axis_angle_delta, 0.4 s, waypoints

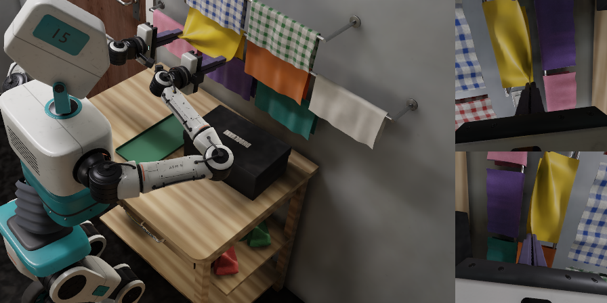R 611 -48 349, 99 8 -13, 13 1 99, 2. L 592 159 349, 99 9 -14, -14 -1 -99, 3. Base. Camera -470 -1209 1480, 50 51 -70, 75 -65 7

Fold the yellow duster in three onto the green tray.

right position: -2.4 -0.1 1.1; rotation: -0.08 1.00 0.01 14.3; gripper: 0.0
left position: -2.4 -0.1 1.1; rotation: -0.10 1.00 0.00 13.9; gripper: 0.5
base: 0.0 0.0 0.0
